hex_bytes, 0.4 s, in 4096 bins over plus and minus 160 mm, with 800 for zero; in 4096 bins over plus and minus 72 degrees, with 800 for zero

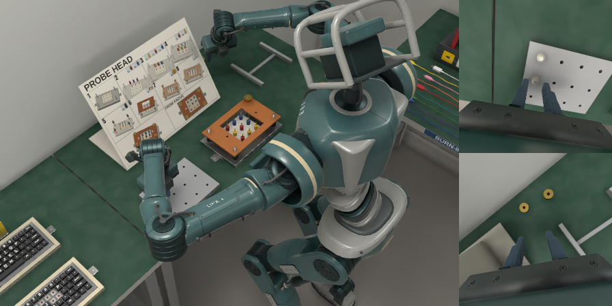R -57 1264 1434, -15 93 34, 92 1 39, 42. L -203 1304 881, 0 100 0, 68 0 74, 28. Base. Camera 1357, -1 78 62, 100 1 0

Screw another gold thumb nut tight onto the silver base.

A8E742ABD8958D36E09D5800800800800800800BE5800800800
